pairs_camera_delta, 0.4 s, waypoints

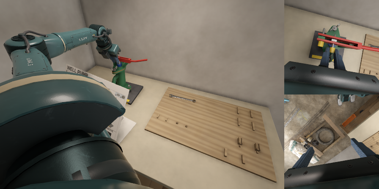R 489 277 -35, 0 76 64, -58 -52 62, 110. L -152 -194 795, 20 37 91, 91 26 -31, 14. Base. Head 54 40. Camera 618, 0 -76 -64

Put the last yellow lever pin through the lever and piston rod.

R: position x=+0 y=+0 z=+0 | L: position x=+4 y=-6 z=+7 grip=-14 | head pan=-0.1 tilt=+0.0
